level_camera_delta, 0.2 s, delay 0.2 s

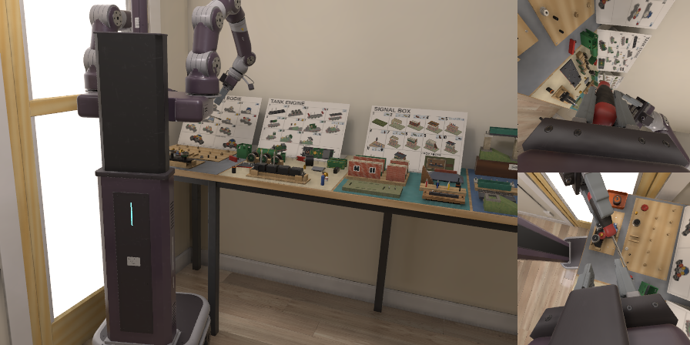R -171 226 2023, -54 84 -2, -4 -1 100, 40. L -297 262 2032, 89 34 29, 23 -90 38, 30. Base. Camera 507, 1 26 97, 100 -3 0

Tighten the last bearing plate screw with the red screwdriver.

R499500499500500500500 L500499486496529467491 B500500500
